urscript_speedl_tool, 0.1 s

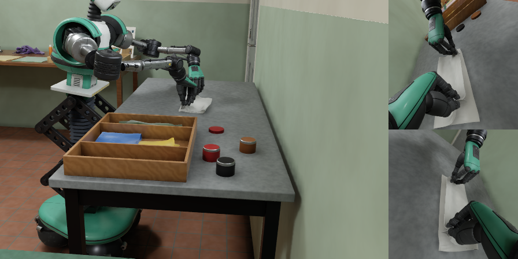R -34 450 1741, 1 100 0, 52 -1 86, 0, tips 14 44 123, 23 54 127, 4 47 124, -13 47 122, -28 49 109. L 3 448 1925, 1 100 -1, -15 1 99, 0, tips 14 -37 125, 22 -51 126, 3 -51 126, -12 -47 122, -27 -49 109. Base. Camera 1325, 1 32 95, 100 -3 0

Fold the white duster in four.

speedl(in_tool([0.000, 0.000, 0.000, 0.00, 0.00, 0.00]), a=5) # right
rq_move(255) # right
set_thumb([0.000, 0.000, 0.000]) # right
set_index([0.000, 0.000, 0.000]) # right
set_middle([0.000, 0.000, 0.000]) # right
set_ring([0.000, 0.000, 0.000]) # right
set_little([0.000, 0.000, 0.000]) # right
speedl(in_tool([0.000, 0.000, 0.000, 0.00, 0.00, 0.00]), a=5) # left
rq_move(255) # left
set_thumb([0.000, 0.000, 0.000]) # left
set_index([0.000, 0.000, 0.000]) # left
set_middle([0.000, 0.000, 0.000]) # left
set_ring([0.000, 0.000, 0.000]) # left
set_little([0.000, 0.000, 0.000]) # left
set_base([0.000, 0.000, 0.00])
